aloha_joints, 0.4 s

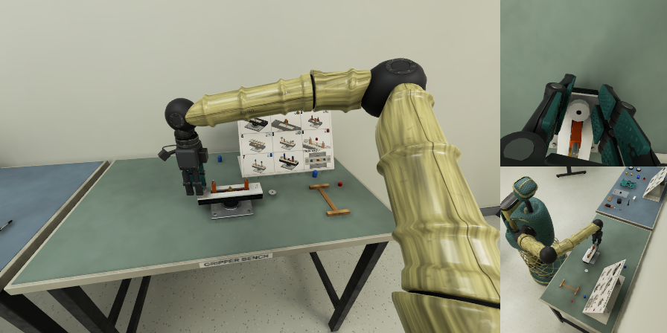R joints 121 25 70 104 117 79 -4, 674 22 97, -1 -1 -100, 97 -26 0, 33. Torso joints 466. Head -14 32. Camera 137 -22 487, 82 -21 -53, -24 -97 0
[2.117, 0.443, 1.221, 1.816, 2.034, 1.385, -0.069, 0.30, 0.466, -0.247, 0.556]

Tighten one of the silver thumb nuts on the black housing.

[2.040, 0.482, 1.330, 1.859, 1.966, 1.453, -0.879, 0.30, 0.466, -0.246, 0.556]
